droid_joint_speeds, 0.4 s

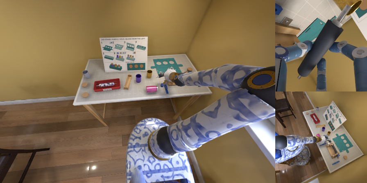R joints 87 25 71 136 1 -17 -49, 543 -126 121, 82 0 -57, 54 31 78, 33, tips 0 -26 147, 19 13 145, -20 13 145. Torso joints 450. Base. Camera 12 145 644, 58 -5 -82, -9 -100 0

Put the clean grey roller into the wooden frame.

[0.45, 0.48, 0.03, -0.34, -0.20, 0.41, 0.11, 0.87, 0.000, 0.000, 0.000, 0.000, 0.000, 0.000, 0.000, 0.000, 0.000, 0.000, 0.000, 0.000, 0.000]
